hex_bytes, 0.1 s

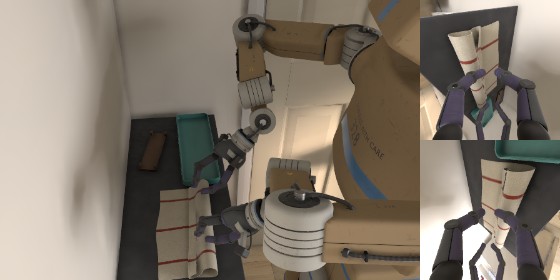R -25 752 754, -66 68 -31, 70 71 5, 16, tips 0 -17 146, 0 16 147. L -12 751 594, -70 69 21, -71 -70 -5, 15, tips 0 16 146, 0 -16 146. Base. Camera 828, 0 62 78, 100 0 0

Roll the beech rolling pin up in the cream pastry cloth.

800800800800800800DF1800800800800800800800800800800800800E01800800800800800800800800800
